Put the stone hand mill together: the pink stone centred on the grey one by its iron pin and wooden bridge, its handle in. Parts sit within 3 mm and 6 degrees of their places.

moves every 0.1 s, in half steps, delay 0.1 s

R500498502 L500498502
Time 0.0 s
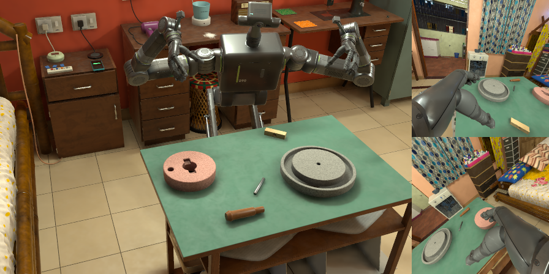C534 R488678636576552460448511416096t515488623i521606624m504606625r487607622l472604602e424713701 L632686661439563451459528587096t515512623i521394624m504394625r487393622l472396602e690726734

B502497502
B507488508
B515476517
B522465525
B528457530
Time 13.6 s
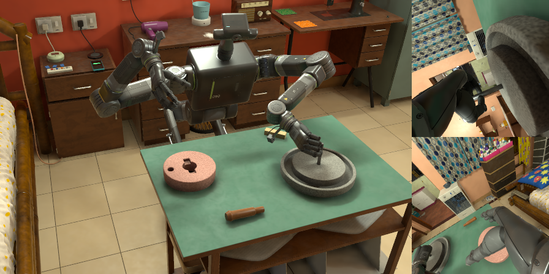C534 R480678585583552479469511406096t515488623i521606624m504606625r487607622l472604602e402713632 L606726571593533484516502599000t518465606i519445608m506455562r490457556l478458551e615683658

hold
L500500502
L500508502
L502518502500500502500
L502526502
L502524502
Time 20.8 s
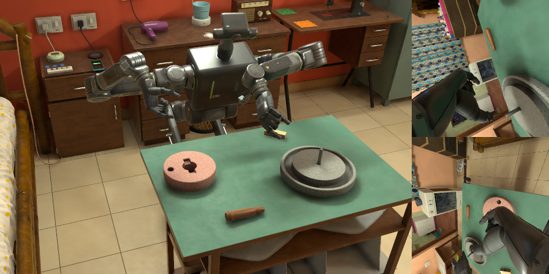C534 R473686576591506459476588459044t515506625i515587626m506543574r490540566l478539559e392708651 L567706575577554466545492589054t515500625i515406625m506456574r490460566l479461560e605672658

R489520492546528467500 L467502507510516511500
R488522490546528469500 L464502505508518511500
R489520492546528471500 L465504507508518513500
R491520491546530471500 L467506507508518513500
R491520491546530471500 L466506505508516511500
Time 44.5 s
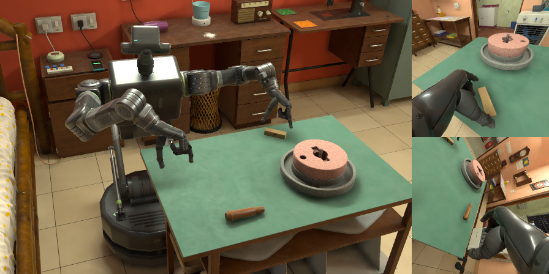C534 R479701519516591462596494526050t515502624i515591625m506543574r490540566l479539560e398698568 L575739640479585451408500540072t515512623i515394624m506457574r490460566l479461560e540734741

L498510498
L496520499
L496528499
L496530499
L496528499
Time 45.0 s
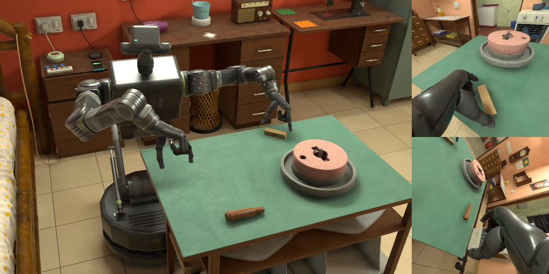C534 R479701519516591462596493526050t515502624i515591625m506543574r490540566l479539560e398699568 L575743639479585451408500540072t515512623i515394624m506457574r490460566l479461560e539734742

L496522499
L498512498
hold
hold
hold
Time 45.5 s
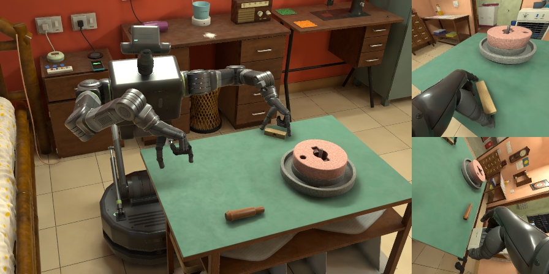C534 R479701519516591462596493526050t515502624i515591625m506543574r490540566l479539560e398699568 L575748638479585451408500540072t515512623i515394624m506457574r490460566l479461560e537735742

hold
Lt500492502i500503501
Lt500490502i500508502
Li500511502
Lt500495500i500507501
Lt499500500i500501500
Lt500489502i500509502m500500498r500500499l500500499
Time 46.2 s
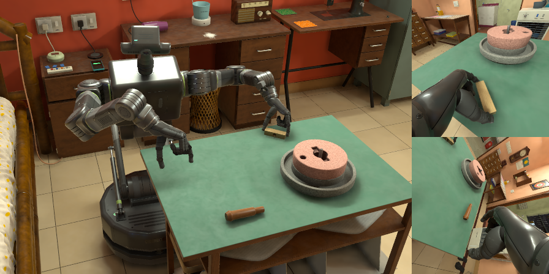C534 R479701519516591462596493526050t515502624i515591625m506543574r490540566l479539560e398699568 L575748638479585451408500540059t515504624i515403625m506457574r490460566l479461560e537735742

Lt501477502i501521502m500500497r500500497l500500497
Lt502470501i502529501m500500497l501500497
Lm500500497r500500497
Lt501471500m500500497r500500497l501499497
Lm500500497
Lm500500497r500500497l500500498
